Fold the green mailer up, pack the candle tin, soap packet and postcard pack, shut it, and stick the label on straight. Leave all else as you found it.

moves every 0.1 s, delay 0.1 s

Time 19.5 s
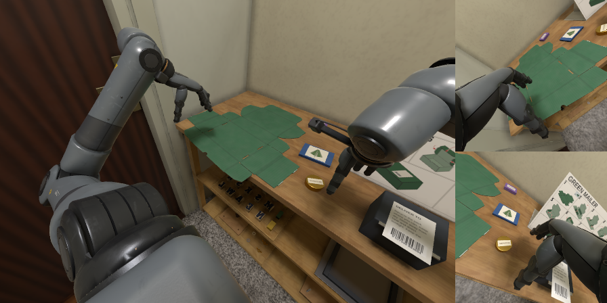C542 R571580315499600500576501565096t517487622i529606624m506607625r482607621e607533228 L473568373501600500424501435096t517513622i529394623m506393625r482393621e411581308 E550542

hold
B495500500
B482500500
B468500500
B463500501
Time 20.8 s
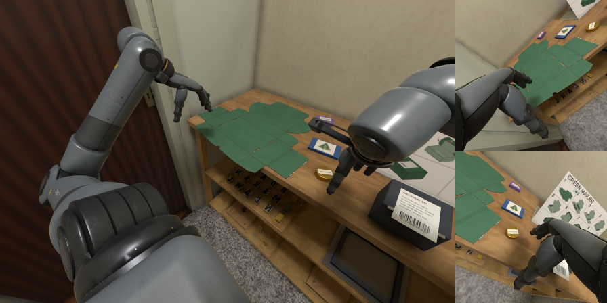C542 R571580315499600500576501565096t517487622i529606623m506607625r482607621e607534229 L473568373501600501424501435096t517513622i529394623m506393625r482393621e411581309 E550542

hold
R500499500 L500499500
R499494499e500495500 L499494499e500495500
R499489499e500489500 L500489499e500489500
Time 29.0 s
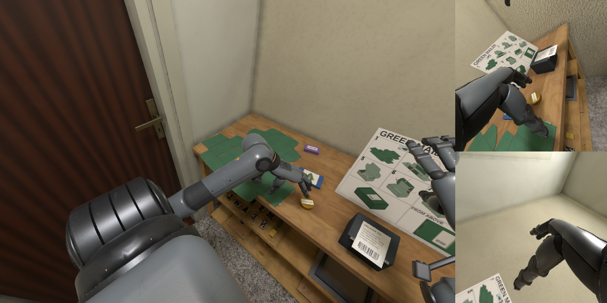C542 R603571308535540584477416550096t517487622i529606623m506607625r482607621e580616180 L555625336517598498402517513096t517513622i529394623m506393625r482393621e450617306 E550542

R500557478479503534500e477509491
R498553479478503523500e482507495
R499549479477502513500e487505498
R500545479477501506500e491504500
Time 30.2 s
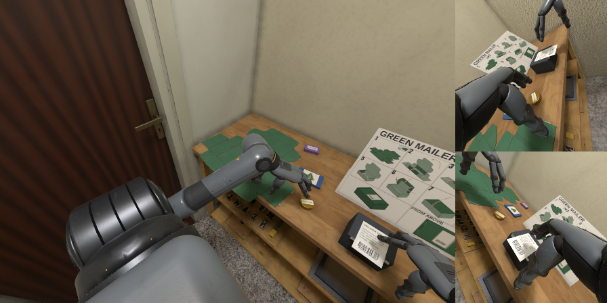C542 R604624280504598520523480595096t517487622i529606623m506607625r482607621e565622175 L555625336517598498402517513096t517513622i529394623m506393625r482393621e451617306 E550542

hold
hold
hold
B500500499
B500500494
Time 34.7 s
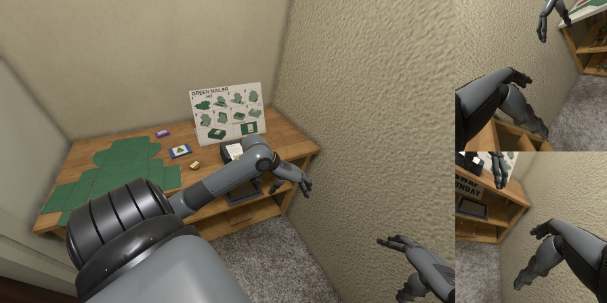C542 R604624279504598517523482596096t517487622i529606623m506607625r482607621e566622176 L555624337518598498402518513096t517513622i529394623m506393625r482393621e452617307 E550542

B500500521
B498500530
B497500537
L498499500 B497500544
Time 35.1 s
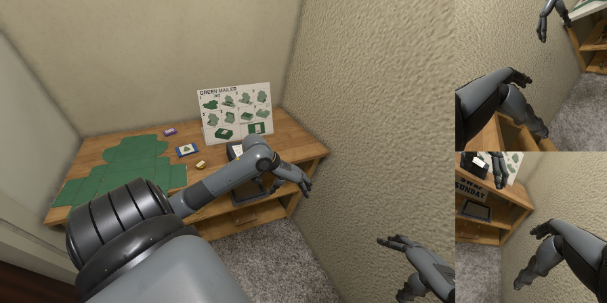C542 R603625279504598517523482596096t517487622i529606623m506607625r482607621e565622175 L555625336517599498402517513096t517513622i529394623m506393625r482393621e452617307 E550542

B497500551
B497500556
R499500501 B497500562
L498500500 B497500567
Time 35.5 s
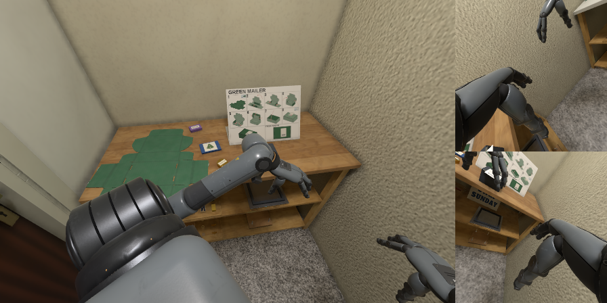C542 R603625279504598517523483596096t517487622i529606623m506607625r482607621e564622174 L554625336517599498402517513096t517513622i529394623m506393625r482393621e452617307 E550542

B496500573
B495500577
B495500580
B495500582
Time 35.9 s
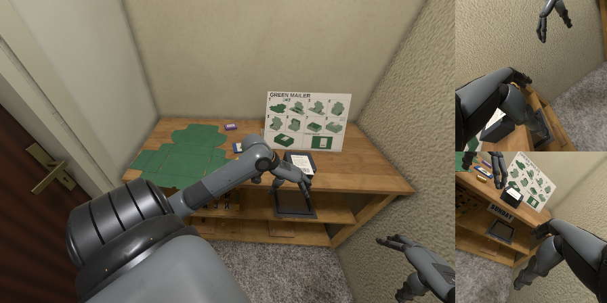C542 R603625279504598517523483596096t517487622i529606623m506607625r482607621e564622174 L554625336517598498402517513096t517513622i529394623m506393625r482393621e453617307 E550542

R499499500500499500500 B496500584
B496500584
B495500584
B495500582
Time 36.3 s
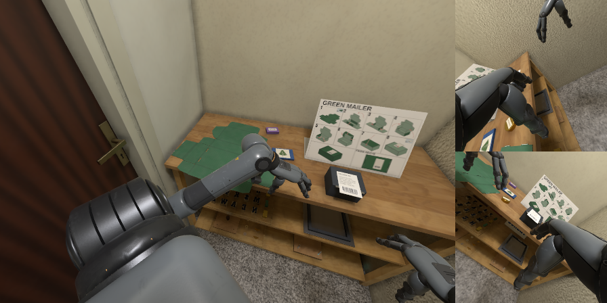C542 R603625279504598517522483596096t517487622i529606623m506607625r482607621e564622173 L554625336517598498402517513096t517513622i529394623m506393625r482393621e453617307 E550542

B495500580
R500500500 B496500578
B496500574
B496500568
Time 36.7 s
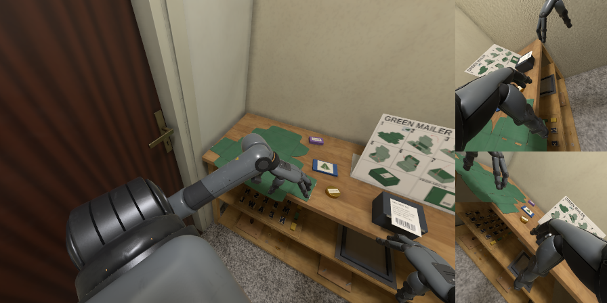C542 R603625280504598517522483596096t517487622i529606623m506607625r482607621e565622174 L554625336517598498402517513096t517513622i529394623m506393625r482393621e453617307 E550542

R500500499 B496500562
B497500557
B497500551
L501500500 B497500543
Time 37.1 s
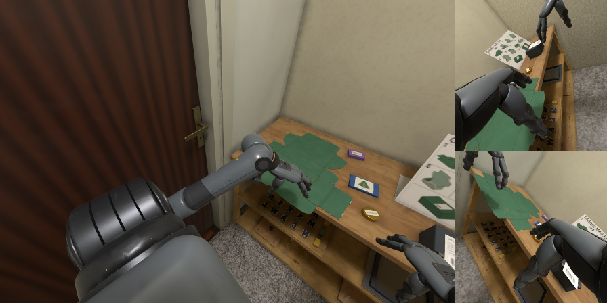C542 R603625279504598517522483596096t517487622i529606623m506607625r482607621e565622174 L554625336517598498402517513096t517513622i529394623m506393625r482393621e452617307 E550542

R501500499 B498500536
R501500499500501500500 B499500527
L501500499 B499500519
B499500511
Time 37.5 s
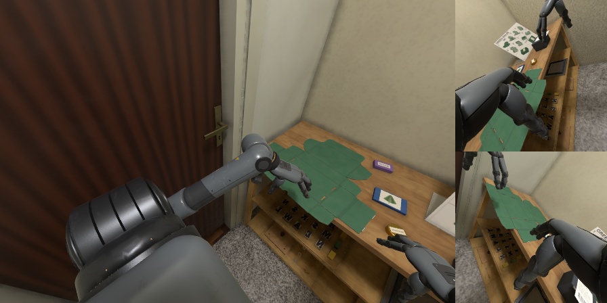C542 R603625279504599517523483596096t517487622i529606623m506607625r482607621e565622175 L554625336517598498402517513096t517513622i529394623m506393625r482393621e451617306 E550542

R500500499 L501499499 B502500504
B512500500
B526500498
R504502502 B541500497
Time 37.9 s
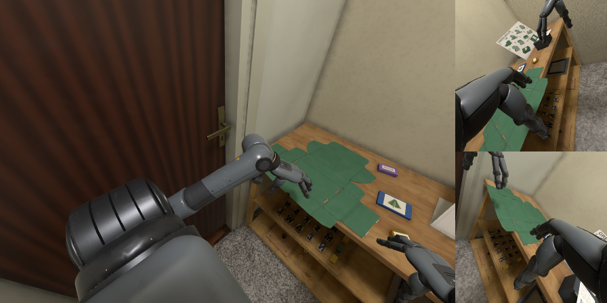C542 R604624280504598517523482596096t517487622i529606623m506607625r482607621e566622176 L555624337518598498402518513096t517513622i529394623m506393625r482393621e451617306 E550542

B551500497
B556500497
L501501501 B556500497
B551500498
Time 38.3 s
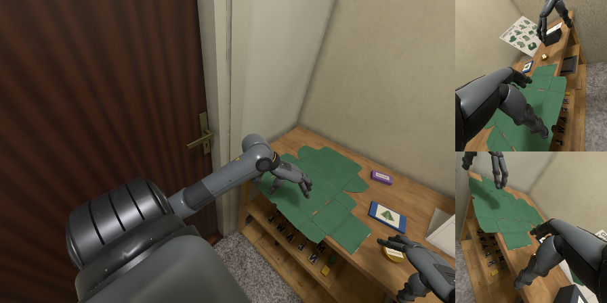C542 R603625279504599517523483596096t517487622i529606623m506607625r482607621e562622173 L554625336517599498402517513096t517513622i529394623m506393625r482393621e448617303 E550542

B542500498
B528500499
B512500500
hold
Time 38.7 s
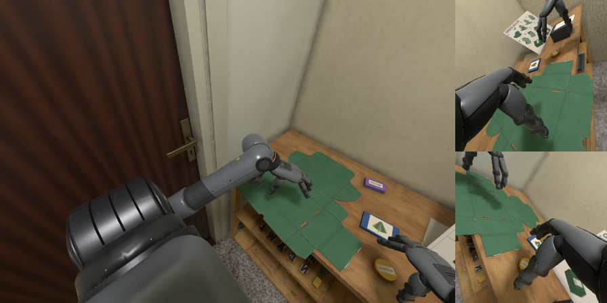C542 R603625279503599516523483596096t517487622i529606623m506607625r482607621e563622174 L554625336517599497402517512096t517513622i529394623m506393625r482393621e449617304 E550542

hold
hold
hold
hold
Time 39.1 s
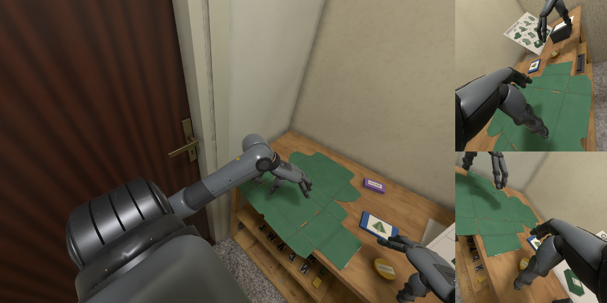C542 R604625279504598517523483596096t517487622i529606623m506607625r482607621e566622176 L555625336517598498402517513096t517513622i529394623m506393625r482393621e451617306 E550542

hold
hold
E499500
E484503
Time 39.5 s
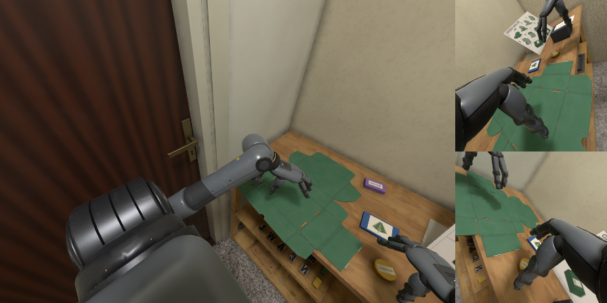C542 R604625279504598517523483596096t517487622i529606623m506607625r482607621e565622176 L555625336517598498402517513096t517513622i529394623m506393625r482393621e451617306 E550542

E456508
E422515
E394520
E381522
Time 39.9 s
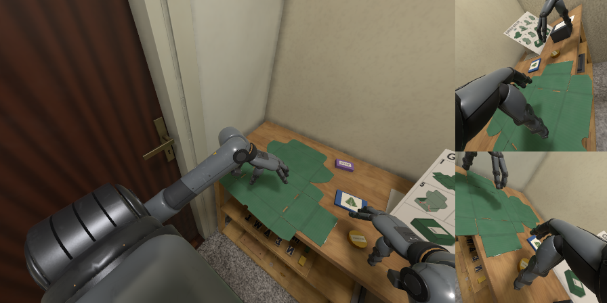C544 R591624299500598517503483598096t517487622i529606623m506607625r482607621e575621190 L532624345517598501402517492096t517513622i529394623m506393625r482393621e436616294 E538544

E386521
E408517
E443511
hold
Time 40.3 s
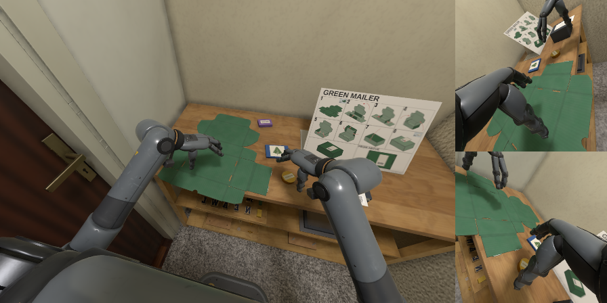C549 R550622333493598516459483589096t517487622i529606623m506607625r482607621e584619227 L477622347515598509416517449096t517513622i529394623m506393625r482393621e414614259 E512549

hold
hold
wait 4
Lm500507500r500502500
Lm500533495r502520501
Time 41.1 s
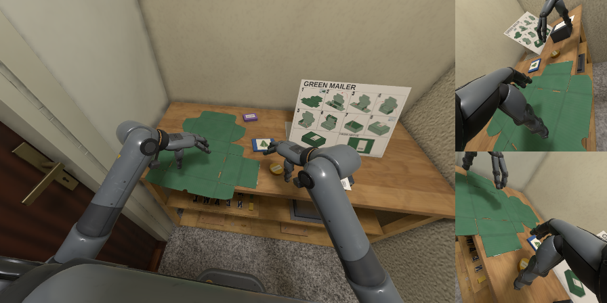C550 R544622335492598515453483587096t517487622i529606623m506607625r482607621e585619233 L469622346514598510419517444096t517513622i529394623m506393625r482393621e412614254 E508550

Li500501500m500555474r504551488
Lm500550458r505561459
Lm500527462r503541450
hold
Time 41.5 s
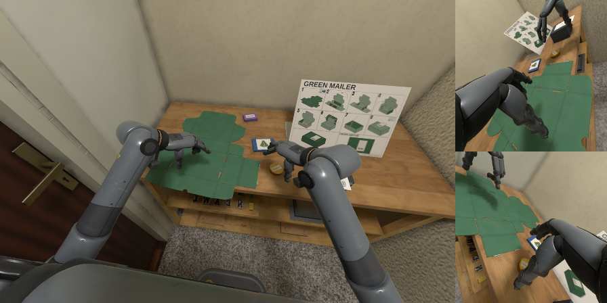C550 R544622335492598515453483587096t517487622i529606623m506607625r482607621e585619233 L469622346514598510419517444074t517513622i529395624m506448599r487446606e412614254 E508550

Lm500502493
Lm500500495r500500494
Lm500500496r500499496
Rm500493500r500499500
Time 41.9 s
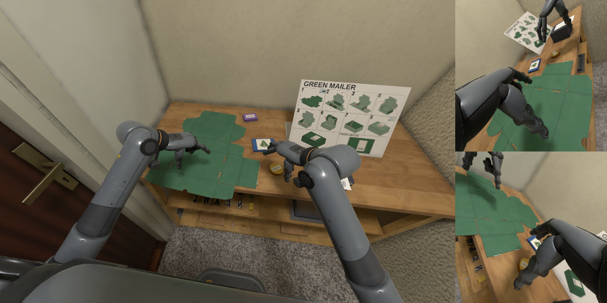C550 R544622335492598515453483587096t517487622i529606623m506607625r482607621e585619233 L469622346514598510419517444071t517513622i529395623m506456578r487460570e412614254 E508550

Rm500467495r502480501
Ri500499500m500445474r504448488 Lr500500499
Rm500450458r505438458
Rm500473462r503460449
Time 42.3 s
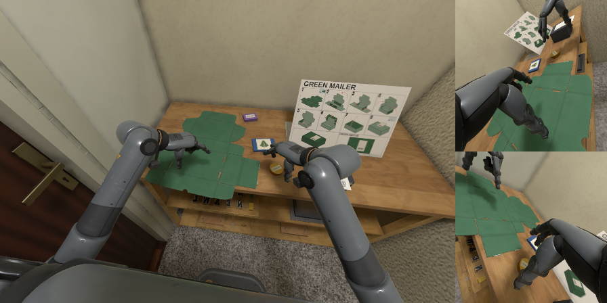C550 R544622335492598515453483587084t517487622i529605624m506571617r484580621e585619233 L469622346514598510419517444071t517513622i529395623m506456575r487459567e412614254 E508550

Rr500487462
Rm500498493
Rm500500495r500500495
Rt500501500m500500496
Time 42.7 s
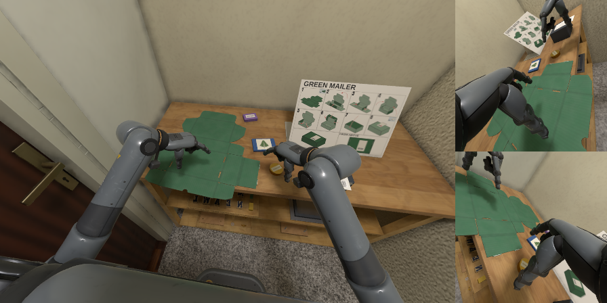C550 R544622335492598515453483587071t517487622i529605623m506544579r487540569e585619233 L469622346514598510419517444071t517513622i529395623m506456575r487459567e412614254 E508550

R498501503 L499501502
R496502506500499499500t500503501i500497501 L499502504500501501500
R493504512 L498504507
R491506516501499498500t500504501i500495501 L498505510499502501500
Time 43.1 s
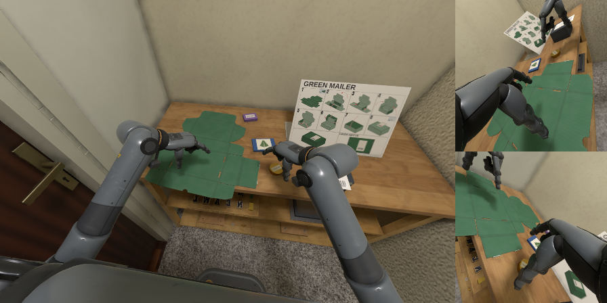C550 R543622337492599515453483587069t517488622i529604624m506544575r487540567e584619234 L469622347514599510418517445071t517513622i529395623m506456575r487459567e412614255 E508550

R490506518501499498500t500505502i500493502m500500499r500500499 L497506513499503502500
R489507519501498498500t500501500i500496500m500500499 L496508515499503502500t500499500
R488507520501498498500t500503501i500498501 L495509517499503502500
R488507520501498498500t500511502i500491501m500500499r500500499 L495510520499504503500
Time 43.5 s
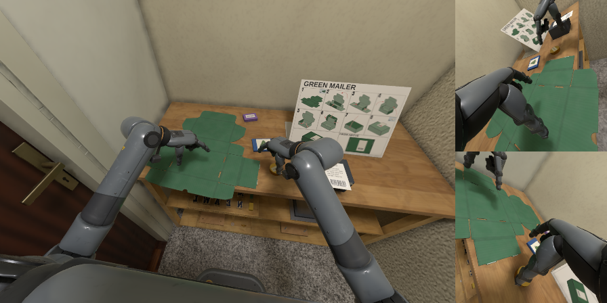C550 R539625344495599516451484585061t517493624i528597626m506544574r487540566e583619241 L468625352512599508416514448071t517513622i529395623m506456575r487459567e412613260 E508550

R489507519501499498500t499500500i500499500m500500501r500500501 L495511521498504503500
R488507519501499498500t500500499i500499499m500500501r500500501 L495511521498504503500t500499501i500502501
R488506520501498499500t500499499i500501499 L494511521499504503500i500501501
R489507519501498498500t500502499i500498499 L494511521499504503500
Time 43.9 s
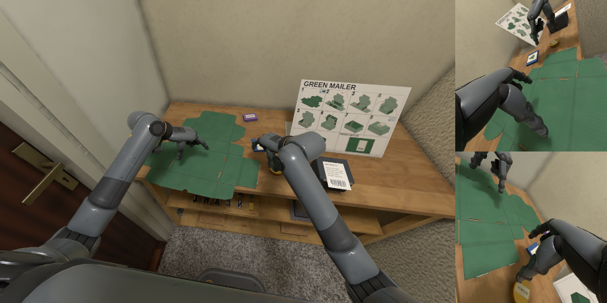C550 R534628353497599517448484584056t517496624i528594626m506544575r487540567e580618249 L465630360508600504413509452069t517512622i529395624m506456575r487459567e412610269 E508550

R489507519502498498500t500503500i500496500 L495511521499504503500
R488506519502499498500t500503500i500496498 L495512521499504503500
R488507519501499498500t500504500i500495496 L496513518499504503500
R488507519501498498500t500505497i500495493 L496514515499503503500
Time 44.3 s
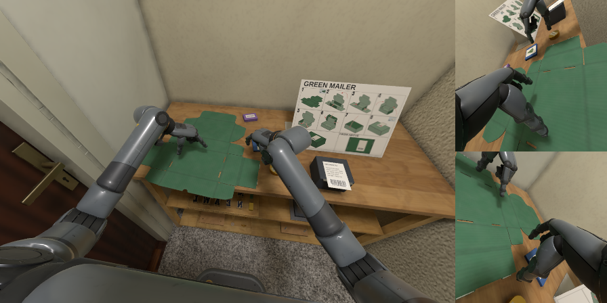C550 R529631361500598519446484583051t517500624i527590625m506544575r487540567e577616257 L463635370504600502409504458068t517511622i529397625m506456575r487459567e414606278 E508550

R489507519t500504497i500496494 L497514513499502502500
R489507519501498498500t500505493i500496493 L498515510500502501500
R488507519501498498500t500504493i500497495 L498515507500502501500
R488506519501499498500t500504493i500496493 L498514505
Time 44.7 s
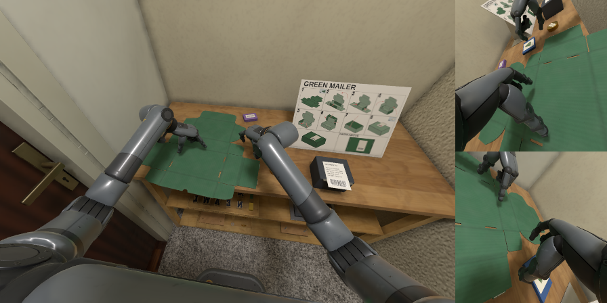C550 R524635370502598519443485581041t517506620i527583616m506544575r487540567e574613264 L461642375501600500408501462068t517511622i529397625m506456575r487459567e417604283 E508550

R488506519501499498500t500504493e495491517 L499513503
R489508518501498498500t500505494i500497497e500488518 L500512500
R492512515t500505496i500499500e500490514 L501510499
R493517511501499500500t500505500i500494498m500500498r500500498e499493509 L501508500
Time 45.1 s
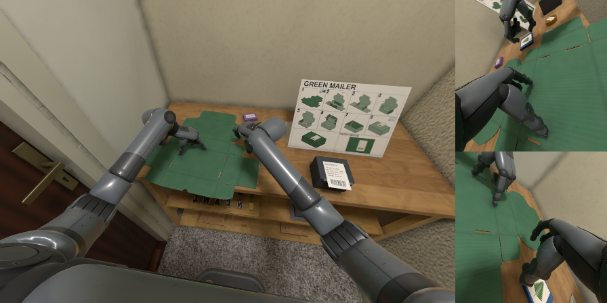C550 R520638378505598520441487580032t517512611i527578609m506544575r487540567e571609272 L461647377500600500407500462068t517511622i529397625m506456575r487459567e418604284 E508550

R495523506501499500500t500501498i500499499m500500499r500500499e501496505 L500507500
R498526503t500502498i500498499e502499501 L500507499
R500525501t500499498i500502501m500500501r500500501e500502499 L500509499
R500520501 L500510500
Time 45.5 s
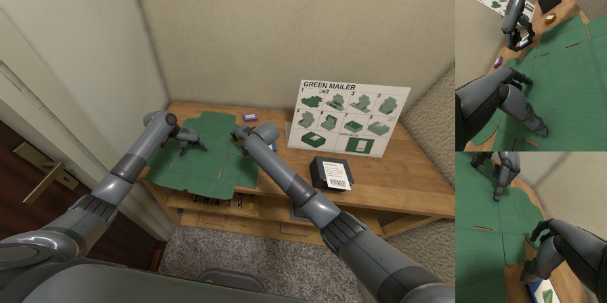C550 R517647382505598521440486579027t518516608i527576608m506544574r487540566e571607275 L461649377501600501407501462068t517512622i529397625m506456575r487459567e419605285 E508550

R500513501
R500508501i500501500 L499511499
L500511500t500498501
R500503502
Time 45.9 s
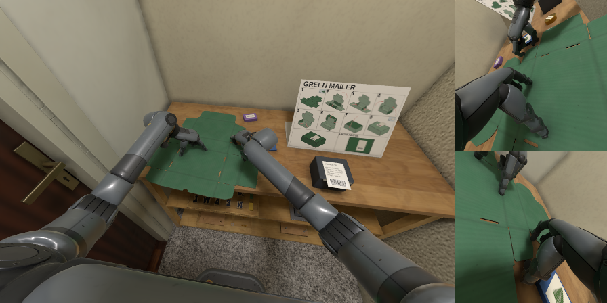C550 R518653382505598522440486579029t517515608i527577609m506544575r487540567e570608275 L461649378501600501407502462069t517512622i529397625m506456575r487459567e419605285 E508550

L499511499i500498500
R500502502 Lt500497501i500498499
R499502503 Li500498499
R498502506 Lt500497501
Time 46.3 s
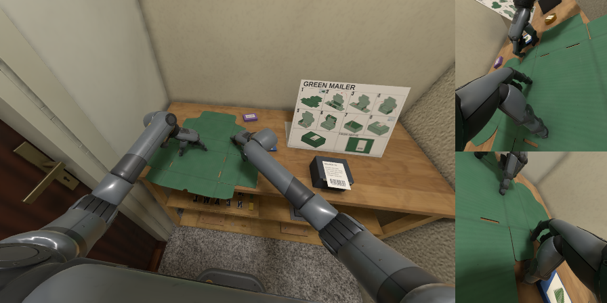C550 R518653382505598521440486579029t517515608i527577609m506544575r487540567e570608275 L461649378501600501407501462070t517513622i529396624m506456575r487459567e419605285 E508550

R496502509e499494508
R494502508e501493508 Lt500496501i500499500
R493502506e500494506
R493502504t500501500e499497503 Lt501496501
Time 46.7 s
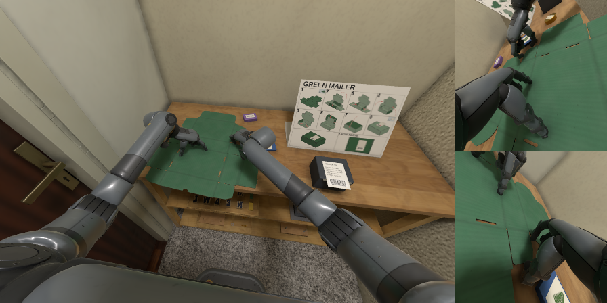C550 R517653384506598521440486579030t517514608i527577609m506544575r487540567e570606278 L461649378501600501407501462069t517512622i529396624m506456575r487459567e419605285 E508550

R494500503
R495495503501500501500t502503500
R496490503t503503499
R495484503502500502500t504504499 Lt500495502i500499500
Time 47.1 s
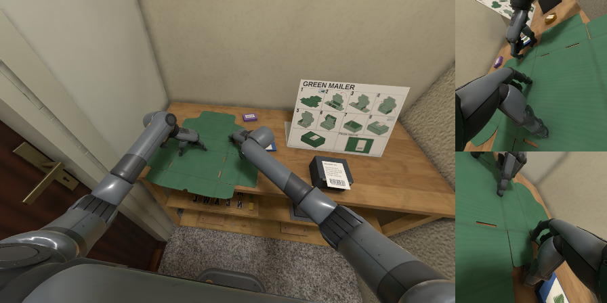C550 R515652384506597522440486579031t515513609i527577609m506544575r487540567e570605278 L461649378501600501407501462070t517513622i529396624m506456575r487459567e418605285 E508550

R493482503503499504500t505504498
R490481503503498506500
R487481503502497507500 Lt500494502
R483482504502495508500t505504498
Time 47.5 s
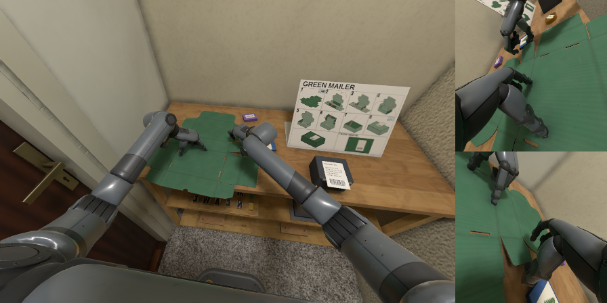C550 R514645385501597525440481577030t515514609i527577609m506544575r487540567e572605278 L460649378501600501408501462069t517512622i529397624m506456575r487459567e418605285 E508550

R481484505501495508500
R480487505501495508500
R479490505501495508500t504501500
R478493505499494507500t503499500
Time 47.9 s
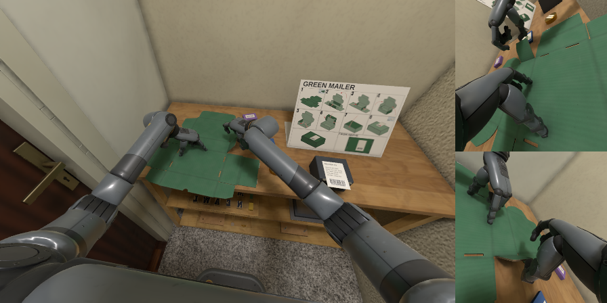C550 R507637386488596526436472572026t518518606i527577609m506544575r487540567e573603280 L461649378501600501408501462068t517511622i529396624m506456575r487459567e418605285 E508550

R478497506497494505500 Lt501495502
R479502506498495503500t501498501 L500511500
R480507506499496502500t500497501e492490511
R481512505499496501500t499497501e494488512 L501511499
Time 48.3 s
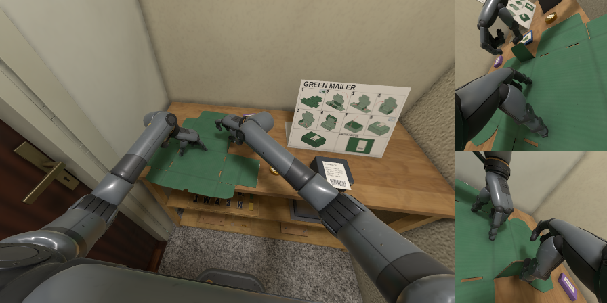C550 R498634387479595523433469567026t520518607i527577609m506544575r487540567e569599285 L461649378501600501407501462068t517511622i529396624m506456575r487459567e419605285 E508550

R483515505499496500500t499496501e491490510
R482513506500496500500t498497501
R482511506500497500500
R483513505 Lt500494502
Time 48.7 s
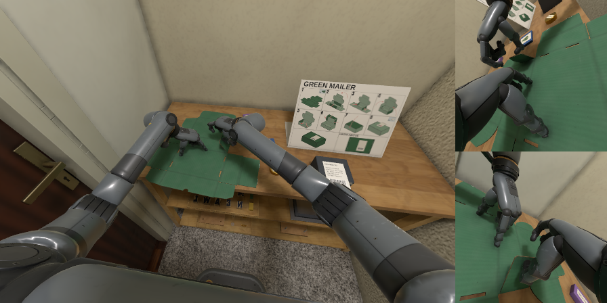C550 R490639389477595521429469563029t519515608i527577609m506544575r487540567e565595289 L461649378501600501407501462069t517512622i529396624m506456575r487459567e419605285 E508550

R486514505t499500500
R489514504 L500511499
R493511503500499500500t499502499i500499500 Li500499500
R504502501498497498500t500503499i500497499
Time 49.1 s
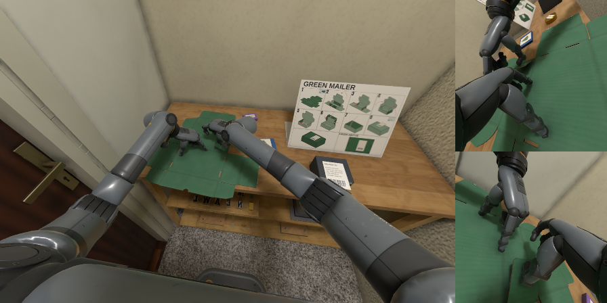C550 R484644390477595520428469562030t517514608i527577609m506544575r487540567e558593291 L461649378501600501407501462069t517512622i529397624m506456575r487459567e419605285 E508550

R515492498496495494500t501506499i500494498m500500498r500500498 L500511499t500494502
R524486496494493491500t501511498i499489496m500500497r500500497
R526486495494491490500t501512498i499489497m500500497r500500497
R522492495496492490500t501515497i499487496m500500497r500500497 Lt500494502
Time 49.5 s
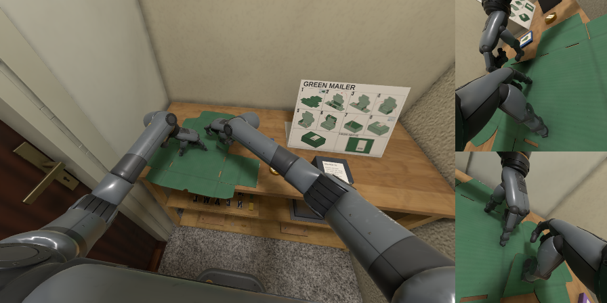C550 R489641388483598514422478558020t518521607i526570607m506544573r487540565e561590293 L461649378501600501407501462069t517511622i529396624m506456575r487459567e419605285 E508550

R516499496498493491500t500510498i499492498m500500497r500500497 Li500501500
R513503496499494492500t500507499i499495500m500500497r500500497
R512503497499494492500t499491503i501507505m500500505r500500505
R511503497499495493500t499492503
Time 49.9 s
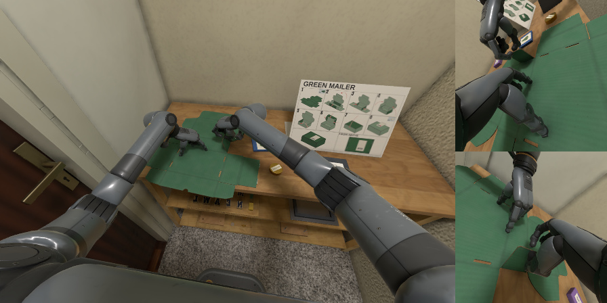C550 R498639385495599510414491550000t518535604i525558604m506544569r487540561e566587295 L461649378501600501407501462069t517511622i529395624m506456575r487459567e419605285 E508550

R510503498500496494500t499496502i500503503
R507503499500497495500t500501500i500497500m500500501r500500501 Li500502500
R503503500t500501500i500499500 Li500503501
Rt500501500i500499500 Li500505501
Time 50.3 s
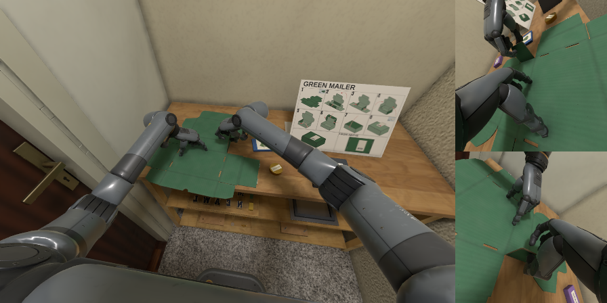C550 R502640383504599510410499544008t517529607i525563609m506544575r487540567e568586295 L461649378501600501407501462069t517511622i529395623m506456575r487459567e419605285 E508550

Rt501507498i500495498m500500498r500500498 Li499507502
Rt500501500i500498500m500500501r500500501 Lt500493502i499508502
Rt500501500i500498500m500500501r500500501 Li499510503
R500501502500499500500t501506498i500494498m500500498r500500498 Li499512503
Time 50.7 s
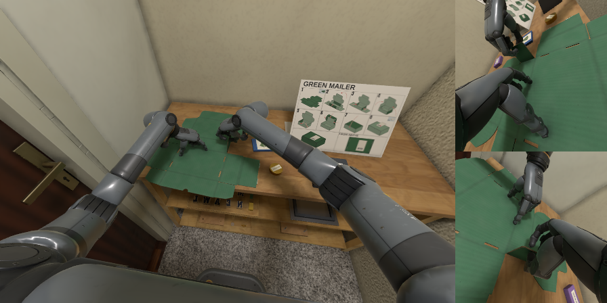C550 R502640383504599510410500544003t518532606i525560607m506544574r487540566e568586295 L461649378501600501407501462069t517512622i529396624m506456575r487459567e419605285 E508550

Rt501511496i499490495 Li499513503
R500502502t502516493i499487492m500500497r500500497 Lt500492502i499514503
Rt501510496i499492496m500500497r500500497 L499510499t500491502i499515503
Rt502513494i499489494m500500497r500500497 L498505499
